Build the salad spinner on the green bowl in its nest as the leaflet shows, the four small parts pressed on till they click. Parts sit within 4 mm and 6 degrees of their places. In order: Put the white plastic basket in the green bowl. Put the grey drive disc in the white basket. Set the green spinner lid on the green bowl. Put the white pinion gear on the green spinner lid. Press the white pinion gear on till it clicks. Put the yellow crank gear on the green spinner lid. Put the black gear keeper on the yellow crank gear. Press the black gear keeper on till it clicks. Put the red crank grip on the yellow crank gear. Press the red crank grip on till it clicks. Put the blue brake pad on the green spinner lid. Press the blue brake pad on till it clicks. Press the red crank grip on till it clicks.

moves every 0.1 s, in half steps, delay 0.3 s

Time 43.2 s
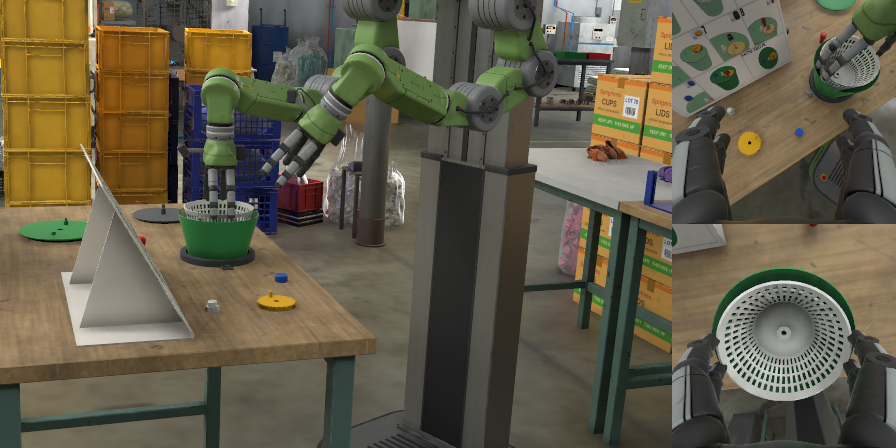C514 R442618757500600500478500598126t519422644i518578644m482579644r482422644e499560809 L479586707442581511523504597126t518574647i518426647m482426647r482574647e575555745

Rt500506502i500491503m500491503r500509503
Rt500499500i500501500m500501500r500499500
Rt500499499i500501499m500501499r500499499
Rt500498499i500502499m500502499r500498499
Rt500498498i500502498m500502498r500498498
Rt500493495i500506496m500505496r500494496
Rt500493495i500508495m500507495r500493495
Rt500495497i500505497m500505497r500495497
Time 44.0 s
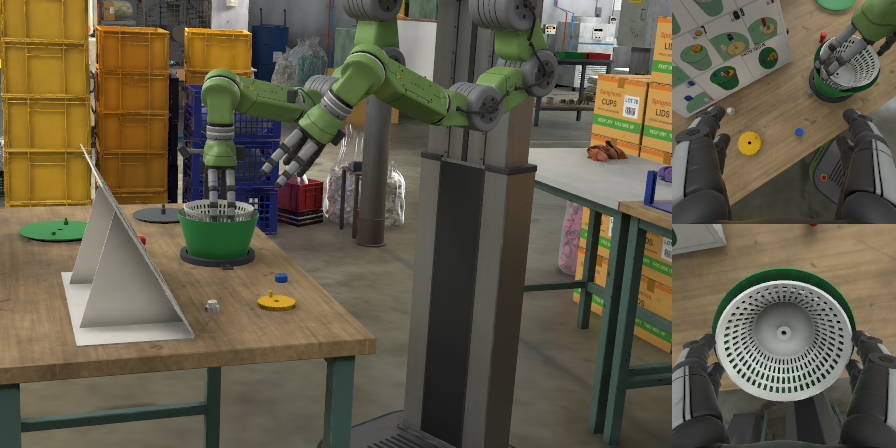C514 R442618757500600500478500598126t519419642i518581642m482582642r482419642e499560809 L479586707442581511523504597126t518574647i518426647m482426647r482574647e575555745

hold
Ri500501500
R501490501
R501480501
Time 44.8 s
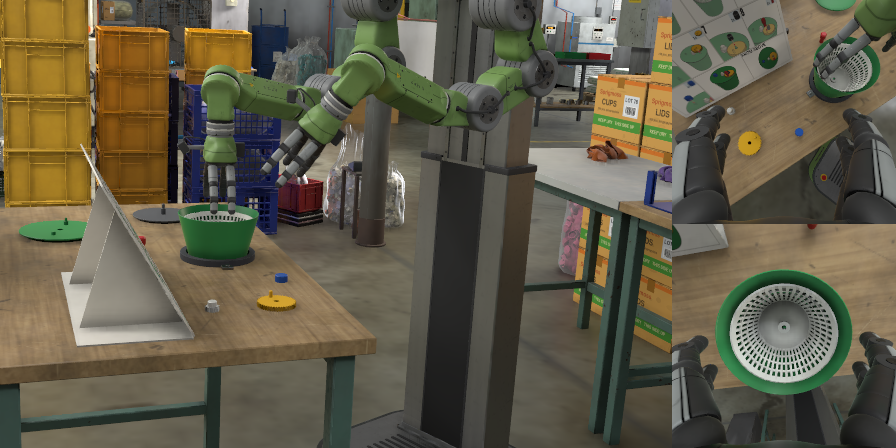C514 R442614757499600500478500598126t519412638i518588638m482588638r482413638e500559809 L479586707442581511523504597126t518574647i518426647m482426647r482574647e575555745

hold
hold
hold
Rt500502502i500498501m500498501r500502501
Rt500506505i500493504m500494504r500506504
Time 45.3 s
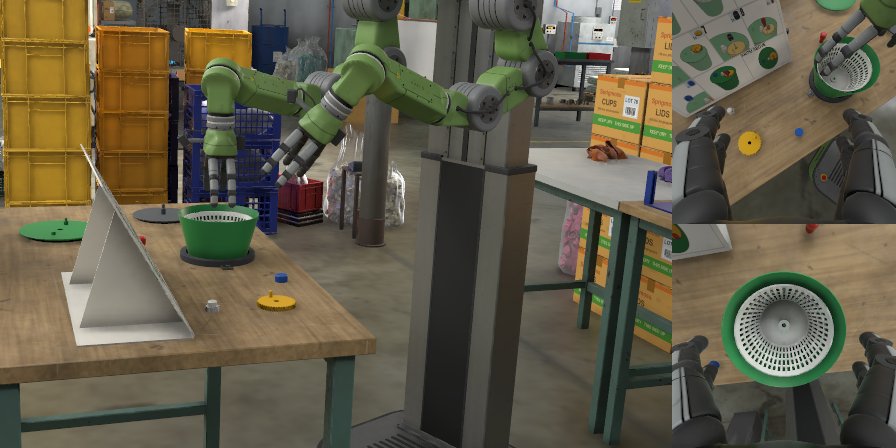C514 R442612757500600500478500598126t519412638i518588638m482588638r482413638e499558809 L479586707442581511523504597126t518574647i518426647m482426647r482574647e575555745

Rt500511507i500489507m500489507r500510507
Rt500512507i500488507m500488507r500512507
Rm500491506
Ri500495503
hold
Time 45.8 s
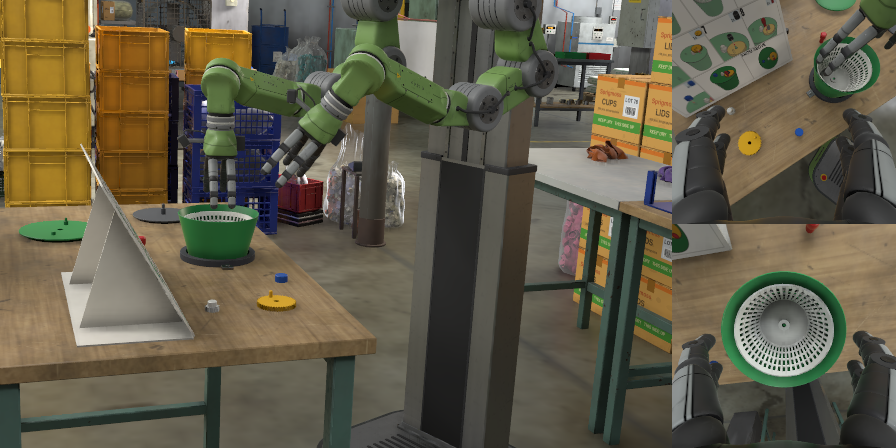C514 R442612757500600500478500598126t519422644i518579644m482579643r482421644e499558809 L479586707442581511523504597126t518574647i518426647m482426647r482574647e575555745

Rr500501501
R501498504500504500500t500503500i500496500m500496500r500505501
R492498518500514500500t500508500i500491500m500491500r500510501
R480496537500526503500t500512500i500488500m500488500r500513500
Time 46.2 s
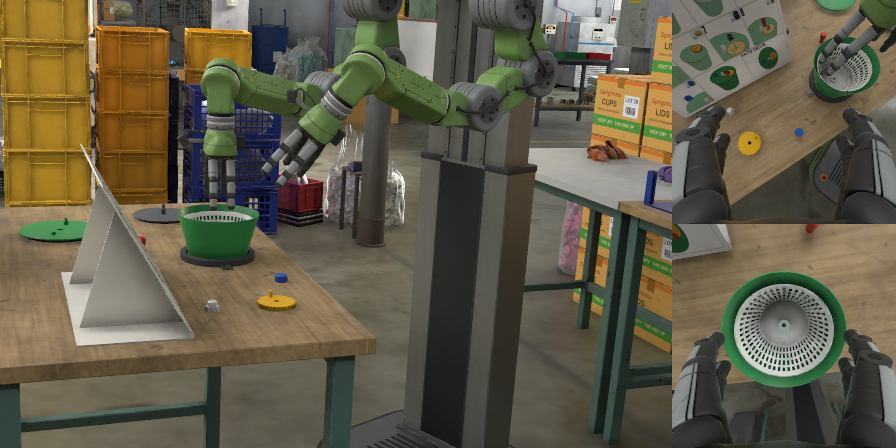C514 R442612757500600500478500598126t519426647i518575647m482575647r482426646e499558809 L479586707442581511523504597126t518574647i518426647m482426647r482574647e575555745

R471492554500542506500t500511500i500489500m500489500r500511500
R466492564500554506500t500508500i500489500m500489500r500511500
R466492566500560506500t500506500i500489500m500489500r500511500
R468494562498562507500t500505500i500489500m500489500r500511500e501504518
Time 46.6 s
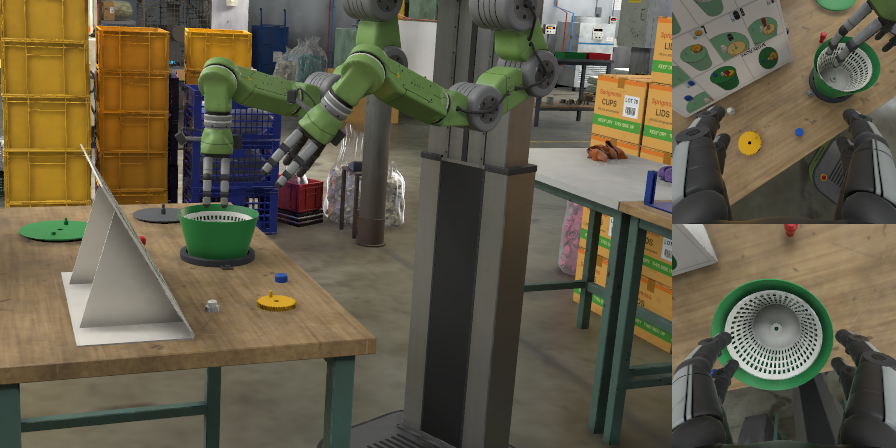C514 R438611764498600500498500600109t519438647i518562647m482562647r482439647e500559812 L479586707442581511523504597126t518574647i518426647m482426647r482574647e575555745

R471496557498562507500t500505500i500489500m500489500r500511500e501504518
R469498555498562507500t500507499i500489496m500489497r500511495
R471502554497562506500t500508500i500489493m500489493r500512491
R474504551495562507500t500509500i500488487m500488488r500512486
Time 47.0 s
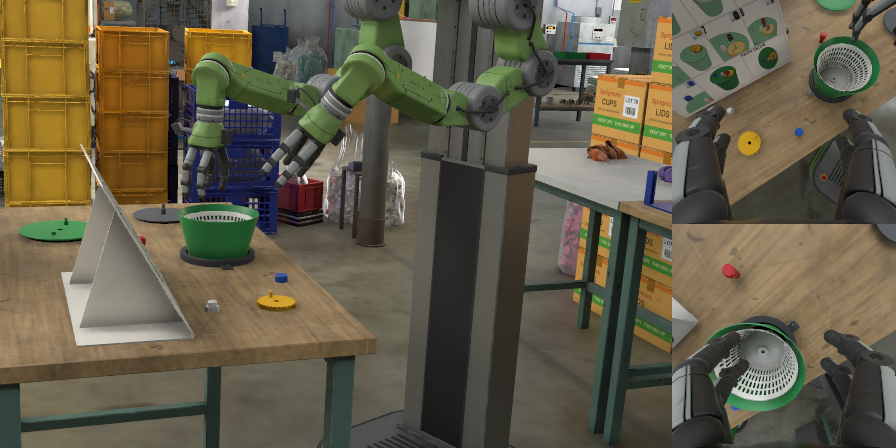C514 R430610778493600500543503590089t519445647i518550647m482550647r482451647e500560816 L479586707442581511523504597126t518574647i518426647m482426647r482574647e575555745

R475506550495562507500t500509497i500488487m500488486r500511488
R475508550495562507500t500509493i500489490m500489490r500511492
R474510548494562508500t500509490i500489496m500490495r500510497
R475512547493562510500t500511487i500492499m500492498r500504499
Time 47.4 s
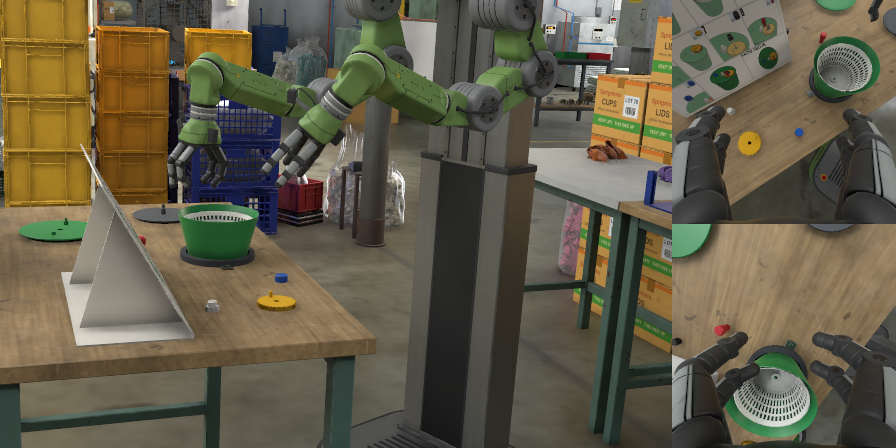C514 R424611789489599501579508561063t519455646i518534635m482534636r482467634e500563819 L479586707442581511523504597126t518574647i518426647m482426647r482574647e575555745

R477512546493562510500t500511490r500504499
R477512546491562508500t500509494
R477512546490562507500t500506498m500499500r500502500
R475512547490562507500t500505500
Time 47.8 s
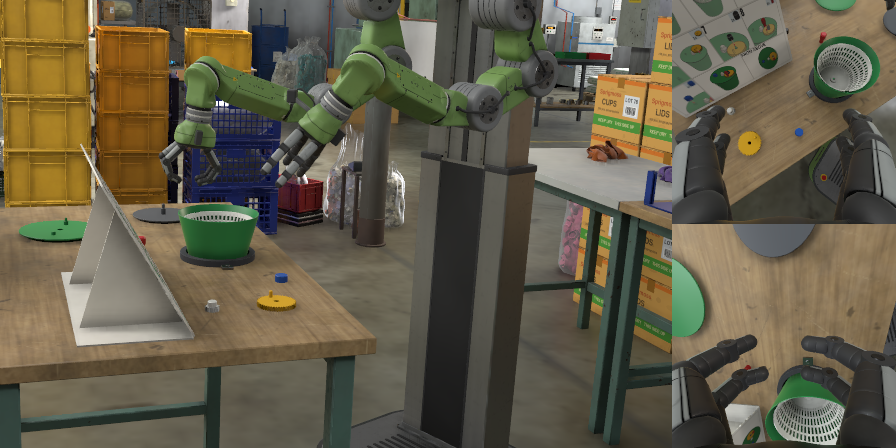C514 R418614799484599501597516517039t519469633i518524631m482524631r482475631e500567822 L479586707442581511523504597126t518574647i518426647m482426647r482574647e575555745

R475512547490562509500t500495503i500497499m500497499r500503499
R477512549488562508500t500503500i500500499m500500501r500501500
R477512549488562508500m500501500
R475514547487562509500i500501500m500501500
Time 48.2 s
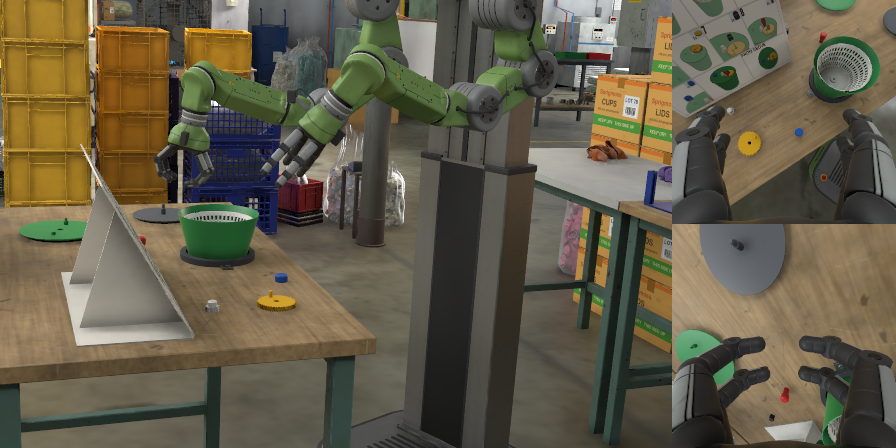C514 R412617810480598502593520470032t519474631i518523631m482523630r482477631e499570824 L479586707442581511523504597126t518574647i518426647m482426647r482574647e575555745

R474516548487562509500r500499500
R475516550486560508500
R474518551484560509500
R472520553484560509500
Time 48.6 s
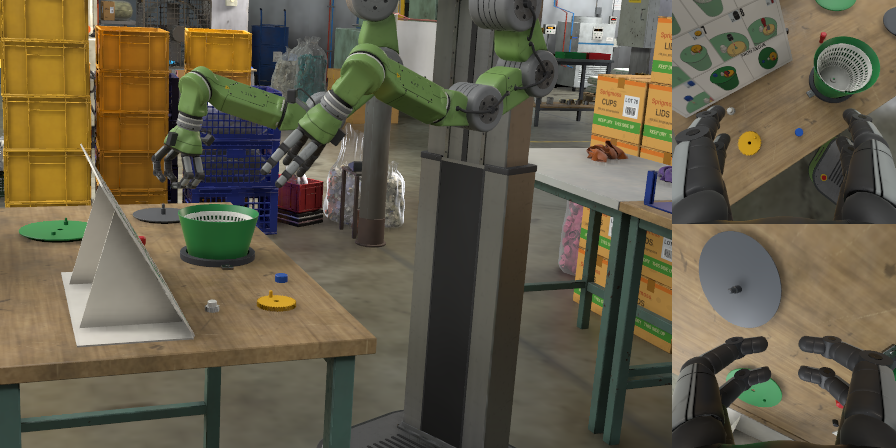C514 R406621820475597503568519429029t519477631i518523630m482523630r482478630e497572827 L479586707442581511523504597126t518574647i518426647m482426647r482574647e575555745

R472522555484560509500
R471520557484558509500
R472520555484552509500
R475520553486546508500
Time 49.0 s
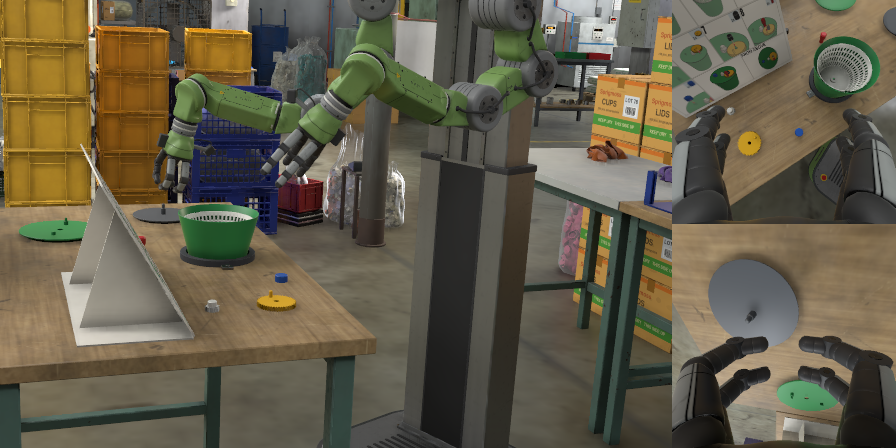C514 R399626832471596503528512405029t519477631i518523630m482523630r482477630e494574829 L479586707442581511523504597126t518574647i518426647m482426647r482574647e575555745

R480516543490534507500
R485512530493524504500
R494504517497512503500
hold
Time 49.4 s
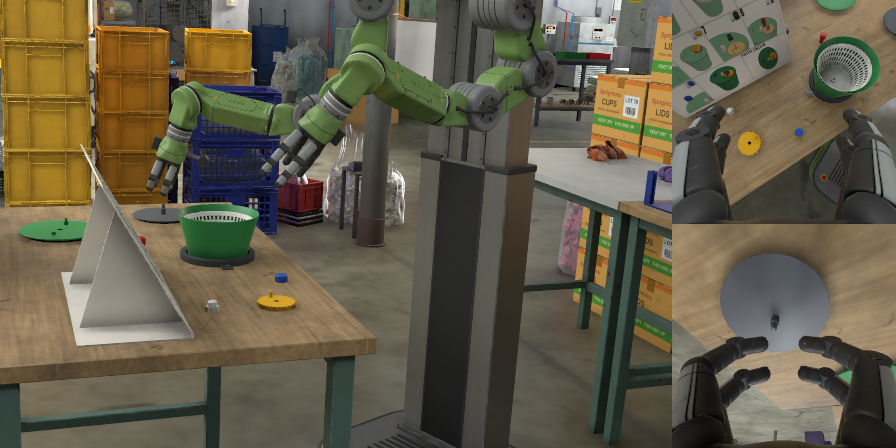C514 R393630843467594504494502400029t519477631i518523630m482523630r482477630e490574833 L479586707443581511523504597126t518574647i518426647m482426647r482574647e575555745

R503498500
hold
R503500500t500503500i500498500m500498500r500503500
R501512499t500505500i500495500m500495500r500505500
